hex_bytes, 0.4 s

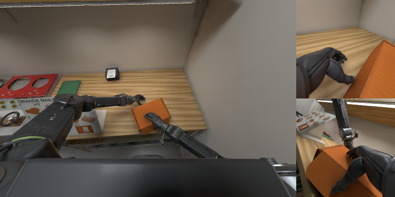R 9 655 244, -49 82 30, -54 -55 64, 81, tips 12 -17 100, 17 92 102, 3 92 104, -10 93 101, -24 91 83. L -39 680 420, 65 74 -16, -15 -9 -99, 50, tips 11 -9 105, 18 -72 105, 3 -71 105, -10 -73 102, -23 -74 91. Base. Head 0 56. Camera 1590, 0 83 56, 100 0 0

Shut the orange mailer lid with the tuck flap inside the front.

7DF856844A288748B00208008008008008008008008008008008008008008008007E57BF7DF800800800323806813804800800800800800800800800800800800800800800800800800
